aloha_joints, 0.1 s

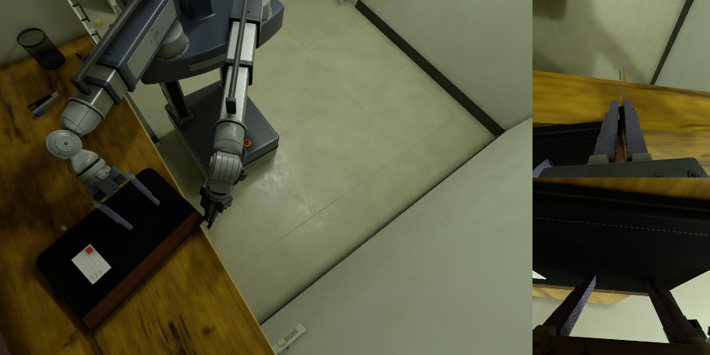R joints 50 34 34 42 -72 -72, 513 -486 840, 68 18 -71, -25 97 0, 80. L joints -38 133 149 14 -72 -39, 610 -340 789, 10 -37 -92, 97 26 0, 9. Torso joints 519. Camera 803 -333 1522, -26 26 -93, 56 83 7
[-0.666, 0.133, 0.149, 0.244, -1.257, -0.684, 0.11, 0.872, 0.034, 0.034, 0.735, -1.263, -1.248, 1.00, 0.519]

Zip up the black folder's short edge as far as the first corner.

[-0.657, 0.132, 0.147, 0.263, -1.258, -0.703, 0.10, 0.868, 0.035, 0.035, 0.723, -1.266, -1.240, 1.00, 0.518]
